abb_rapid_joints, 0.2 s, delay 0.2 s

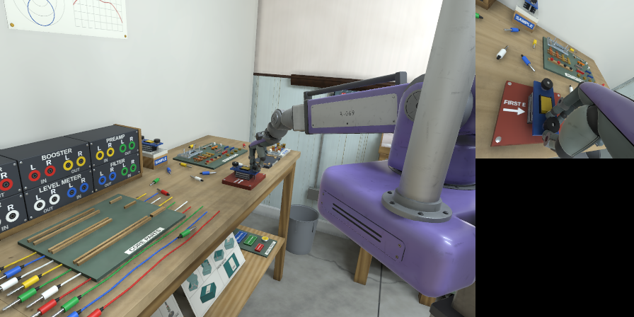R joints -4 76 49 7 -39 -10, 666 72 67, -1 1 -100, 98 18 -1, 17, tips 15 32 122, 25 63 123, 5 64 122, -8 28 64, -17 31 56. Torso joints 701. Base. Camera -312 568 466, 87 -37 -32, -38 -92 5
MoveAbsJ [-3.9,75.6,48.6,6.9,-39.5,-10.4], vmax, fine, tool0;
g_MoveTo 16.6;
Set_thumb [15.1,32.1,121.7];
Set_index [24.7,63.5,123.0];
Set_middle [5.4,63.9,122.3];
Set_ring [-7.6,28.4,63.9];
Set_little [-17.1,31.3,56.2];
Set_torso [701.2];
Set_base [0.0,0.0,0.0];

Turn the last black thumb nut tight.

MoveAbsJ [-13.7,76.1,68.0,-33.7,-55.5,64.3], vmax, fine, tool0;
g_MoveTo 1.9;
Set_thumb [17.5,46.5,116.6];
Set_index [22.6,53.6,120.8];
Set_middle [5.9,57.2,119.5];
Set_ring [-7.8,28.5,63.7];
Set_little [-16.7,31.4,56.7];
Set_base [-0.1,0.0,0.0];
